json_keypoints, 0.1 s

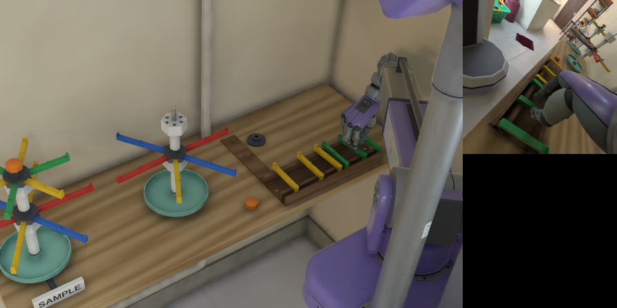R 526 -331 61, 0 0 -100, -10 100 0, 17, tips 15 31 122, 23 64 123, 6 63 123, -9 31 79, -18 32 70. Base. Camera -457 808 1297, 61 -44 -66, -56 -83 3
{"arm": {"points": [525.8, -330.9, 180.7, 528.1, -349.5, 60.7, 524.5, -312.5, 60.6], "thumb": [15.3, 31.4, 122.2], "index": [23.2, 63.7, 123.0], "middle": [6.5, 63.5, 122.6], "ring": [-8.7, 31.2, 78.7], "little": [-17.9, 32.1, 70.2]}, "base": [0.0, 0.0, 0.000]}

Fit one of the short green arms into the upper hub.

{"arm": {"points": [525.3, -331.0, 169.0, 527.7, -349.5, 49.0, 523.7, -312.7, 49.0], "thumb": [15.2, 31.6, 122.2], "index": [23.0, 63.6, 123.0], "middle": [6.5, 63.5, 122.3], "ring": [-8.7, 30.9, 78.3], "little": [-17.7, 32.4, 70.9]}, "base": [0.0, -0.1, 0.000]}
